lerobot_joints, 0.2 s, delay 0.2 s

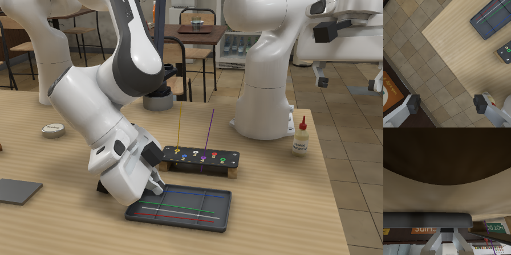R joints 66 51 -14 95 85 37 62, 447 227 20, -16 60 -79, -97 -25 0, 0. L joints -51 -40 18 172 42 36 83, 338 549 245, 36 0 -93, -47 -87 -18, 80. Camera 973 519 431, -84 -34 -42, -38 93 -1
{"right_j1.pos": 66.5, "right_j2.pos": 50.8, "right_j3.pos": -14.5, "right_j4.pos": 95.2, "right_j5.pos": 85.4, "right_j6.pos": 36.9, "right_j7.pos": 61.8, "right_grip.pos": 0, "left_j1.pos": -50.7, "left_j2.pos": -40.1, "left_j3.pos": 17.5, "left_j4.pos": 172.1, "left_j5.pos": 41.8, "left_j6.pos": 36.3, "left_j7.pos": 82.5, "left_grip.pos": 100}

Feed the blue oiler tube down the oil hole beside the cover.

{"right_j1.pos": 66.7, "right_j2.pos": 49.3, "right_j3.pos": -14.7, "right_j4.pos": 96.2, "right_j5.pos": 84.4, "right_j6.pos": 37.1, "right_j7.pos": 62.6, "right_grip.pos": 0, "left_j1.pos": -50.7, "left_j2.pos": -40.1, "left_j3.pos": 17.5, "left_j4.pos": 172.1, "left_j5.pos": 41.8, "left_j6.pos": 36.3, "left_j7.pos": 82.5, "left_grip.pos": 100}
